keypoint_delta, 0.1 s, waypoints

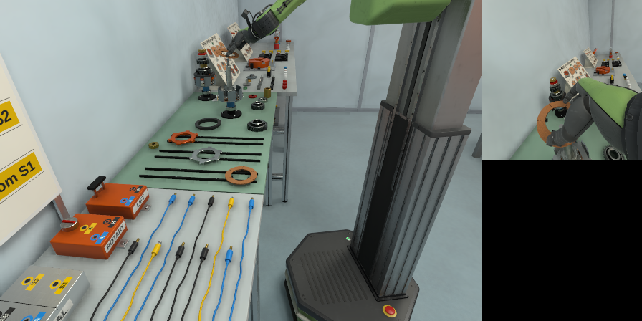R -59 215 1276, -73 68 7, -1 -12 99, 52, tips 17 2 125, 13 92 125, 6 45 63, -10 42 56. Base. Camera 1303, -2 51 86, 100 4 0

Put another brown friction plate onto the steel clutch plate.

R500503499500500515500504486t501545492i506454492m500500500r500500501 B500500501
